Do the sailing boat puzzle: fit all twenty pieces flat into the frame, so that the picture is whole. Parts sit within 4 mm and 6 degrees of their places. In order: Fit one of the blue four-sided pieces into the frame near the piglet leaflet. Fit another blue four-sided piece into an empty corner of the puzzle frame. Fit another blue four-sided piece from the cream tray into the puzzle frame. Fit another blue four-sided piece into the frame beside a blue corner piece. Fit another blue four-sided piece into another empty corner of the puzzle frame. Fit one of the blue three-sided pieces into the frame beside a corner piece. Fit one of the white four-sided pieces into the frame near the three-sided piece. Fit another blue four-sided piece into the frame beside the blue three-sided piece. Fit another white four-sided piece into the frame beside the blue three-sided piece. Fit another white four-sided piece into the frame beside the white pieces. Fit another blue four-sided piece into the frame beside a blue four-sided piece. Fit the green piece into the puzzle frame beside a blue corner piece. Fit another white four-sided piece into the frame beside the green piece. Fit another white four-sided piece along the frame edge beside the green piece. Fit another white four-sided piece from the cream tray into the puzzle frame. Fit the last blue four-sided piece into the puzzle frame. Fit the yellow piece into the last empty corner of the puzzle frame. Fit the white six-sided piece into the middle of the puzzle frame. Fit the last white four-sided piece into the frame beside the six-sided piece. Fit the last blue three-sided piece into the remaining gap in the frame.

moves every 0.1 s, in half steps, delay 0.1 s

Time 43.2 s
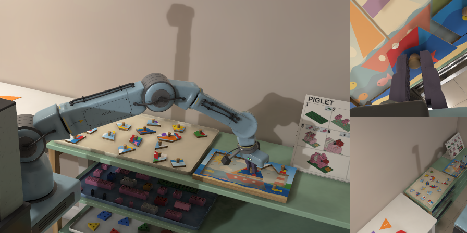C523 R583701602527594520562499422013e495625573

R505506495
hold
hold
hold
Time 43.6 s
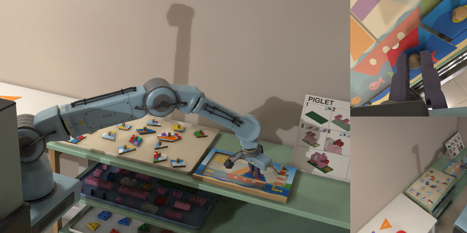C523 R584703601527594520562499421013e496626572

R502512502
R502524502
R502526502
R500520500
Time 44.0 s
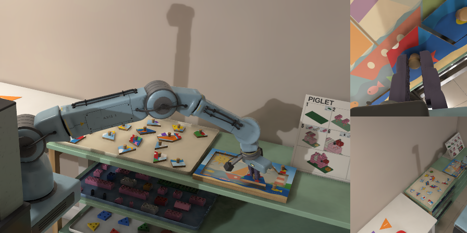C523 R584706601527594520562499421013e496629573

R500516500
R500514498
R503510495
R506508491
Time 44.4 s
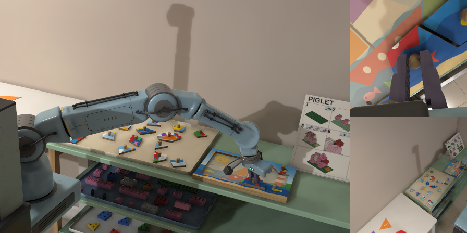C523 R584710600527594520562499421013e497631572

R504506493
R500506498500500500510
R500504500500500500509
hold
